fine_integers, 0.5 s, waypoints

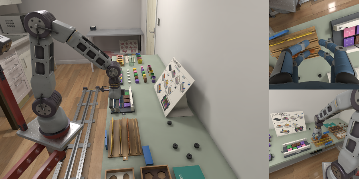R 484 -344 111, 1 0 -100, 98 18 0, 24, tips 18 -20 146, 18 20 146, -18 20 146, -18 -20 146. Base. Camera -228 -739 708, 80 32 -50, 36 -93 -1
48412,-34356,11054,20026,24124,6,2404,1805,-2010,14587,1842,1994,14619,-1842,1975,14636,-1842,-1979,14633,0,0,0

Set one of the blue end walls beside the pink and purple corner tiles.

39962,-34862,11035,26452,16904,77,2417,1805,-1973,14584,1842,1973,14612,-1842,1986,14631,-1842,-1945,14624,7,12,0
